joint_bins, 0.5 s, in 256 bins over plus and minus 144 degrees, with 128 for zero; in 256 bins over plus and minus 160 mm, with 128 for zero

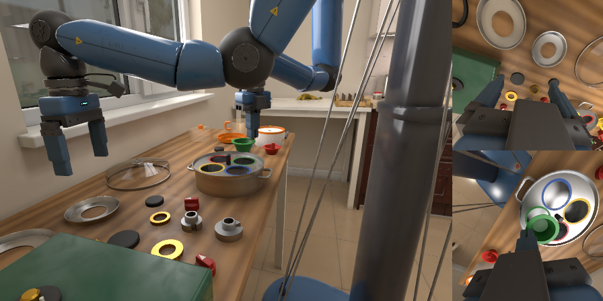R joints -41 -15 125 0 -110 -87, 273 -50 141, 0 0 -100, 80 60 0, 3. L joints 7 25 80 0 -105 -7, 582 274 165, 0 0 -100, 0 -100 0, 94. Torso joints 837. Base. Camera 227 681 322, 16 -94 -30, -99 -16 -3

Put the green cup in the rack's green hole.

128 127 120 128 137 128 1 128 128 128 128 128 128 255 128 128 128 128
